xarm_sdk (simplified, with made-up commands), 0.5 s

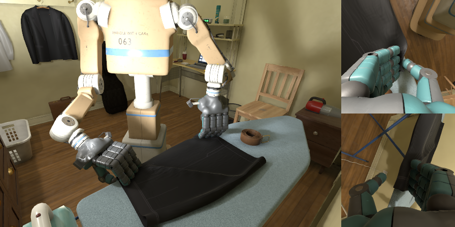R 570 64 864, 16 79 -59, 10 58 81, 67, tips 0 -48 180, 43 45 183, 14 45 183, -14 45 183, -43 45 183. L 302 380 908, 5 1 -100, -93 -36 -5, 6, tips 0 26 182, 43 -6 184, 14 -6 184, -14 -6 184, -43 -6 184. Camera 1027 275 1359, -89 -9 -45, -11 99 1
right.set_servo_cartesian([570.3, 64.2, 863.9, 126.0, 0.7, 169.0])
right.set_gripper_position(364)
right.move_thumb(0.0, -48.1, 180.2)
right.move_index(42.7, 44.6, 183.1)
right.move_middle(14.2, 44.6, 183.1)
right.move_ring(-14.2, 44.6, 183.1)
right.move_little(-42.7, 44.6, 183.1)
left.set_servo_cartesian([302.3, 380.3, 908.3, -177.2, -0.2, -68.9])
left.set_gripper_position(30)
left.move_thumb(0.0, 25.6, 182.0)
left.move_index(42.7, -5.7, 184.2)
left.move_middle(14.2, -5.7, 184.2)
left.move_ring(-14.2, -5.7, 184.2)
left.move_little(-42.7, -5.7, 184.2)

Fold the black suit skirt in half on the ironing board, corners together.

right.set_servo_cartesian([585.5, 78.8, 856.8, 127.1, -0.1, 168.5])
right.set_gripper_position(345)
right.move_thumb(0.0, -48.3, 180.1)
right.move_index(42.7, 46.3, 184.1)
right.move_middle(14.2, 39.7, 182.7)
right.move_ring(-14.2, 39.7, 182.7)
right.move_little(-42.7, 39.8, 182.7)
left.set_servo_cartesian([304.3, 382.0, 913.8, -177.1, -0.2, -68.9])
left.set_gripper_position(0)
left.move_thumb(0.0, -1.4, 170.3)
left.move_index(42.7, 2.8, 179.2)
left.move_middle(14.2, 2.7, 179.2)
left.move_ring(-14.2, 2.8, 179.2)
left.move_little(-42.7, 2.9, 179.2)
